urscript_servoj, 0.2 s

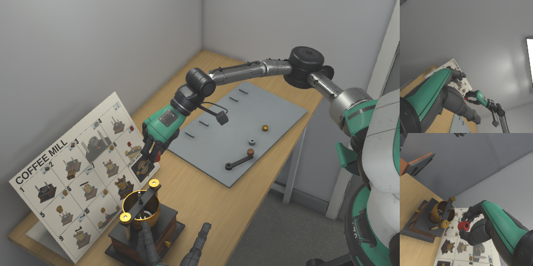R joints 95 70 -78 103 93 -51 -23, 570 -252 278, 31 -5 -95, 61 78 16, 18, tips 15 29 124, 24 63 126, 6 62 125, -10 43 56, -22 42 51. L joints 27 23 -5 121 79 -50 71, 499 56 396, -4 -98 17, -99 6 12, 96, tips 15 12 123, 21 -106 124, 4 -106 125, -13 -107 122, -28 -104 102. Torso joints 250. Base. Camera 448 534 1096, 1 -73 -69, -100 -1 0
servoj([1.6648, 1.2231, -1.3678, 1.8034, 1.6272, -0.8985, -0.4046]) # right
rq_move(206) # right
set_thumb([0.015, 0.029, 0.124]) # right
set_index([0.024, 0.063, 0.126]) # right
set_middle([0.006, 0.062, 0.125]) # right
set_ring([-0.010, 0.043, 0.056]) # right
set_little([-0.022, 0.042, 0.051]) # right
servoj([0.4697, 0.3974, -0.0912, 2.1034, 1.3833, -0.8781, 1.2390]) # left
rq_move(0) # left
set_thumb([0.015, 0.012, 0.123]) # left
set_index([0.021, -0.106, 0.124]) # left
set_middle([0.004, -0.106, 0.125]) # left
set_ring([-0.013, -0.107, 0.122]) # left
set_little([-0.028, -0.104, 0.102]) # left
set_torso([0.250])
set_base([0.000, 0.000, 0.0000])

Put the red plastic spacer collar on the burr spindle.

servoj([1.6778, 1.0302, -1.3655, 1.6821, 1.6183, -0.9754, -0.4437]) # right
rq_move(246) # right
set_thumb([0.016, 0.041, 0.121]) # right
set_index([0.023, 0.055, 0.124]) # right
set_middle([0.006, 0.056, 0.123]) # right
set_little([-0.021, 0.042, 0.051]) # right
servoj([0.4704, 0.3977, -0.0907, 2.1036, 1.3841, -0.8790, 1.2392]) # left
set_base([0.000, 0.000, -0.0001])
